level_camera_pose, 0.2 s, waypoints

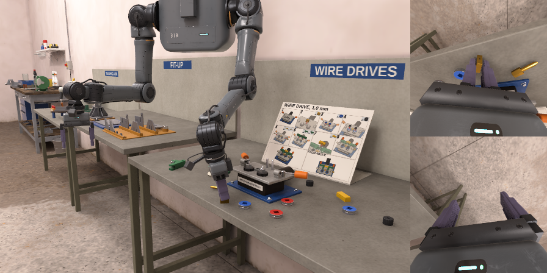R -508 305 1304, 0 100 -4, -92 -2 -40, 94. L 57 414 1025, 22 97 4, -13 -1 99, 17. Base. Camera 442, 0 21 98, 100 1 0
R373576576500600496408498460094 L514603506522597504487499599017 B500500500

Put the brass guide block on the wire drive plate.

L514603506522597503487499599000
